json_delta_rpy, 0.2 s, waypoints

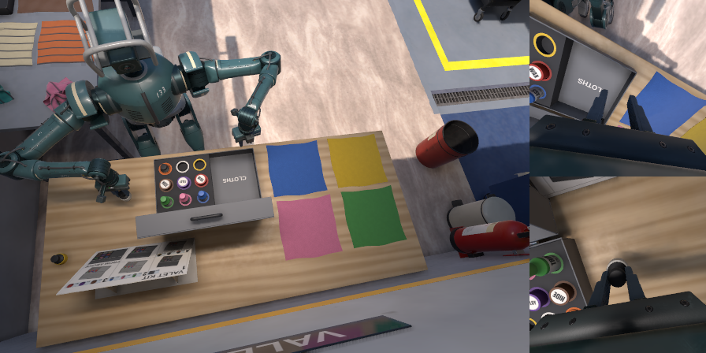R 365 -242 135, 17 -5 -98, -27 -96 0, 27. L 365 319 206, 2 -1 -100, 1 100 -1, 36. Base. Camera 829 85 1287, -25 22 -94, 41 91 10

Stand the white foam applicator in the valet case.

{"right": {"position": {"x": -14.8, "y": 46.6, "z": 9.0}, "rotation": {"roll": 0.0, "pitch": 0.0, "yaw": 1.0}, "grip": 0.23}, "left": {"position": {"x": -0.2, "y": 0.1, "z": -0.4}}, "base": {"forward": -0.1, "left": 0.0, "turn_left": 0.0}}
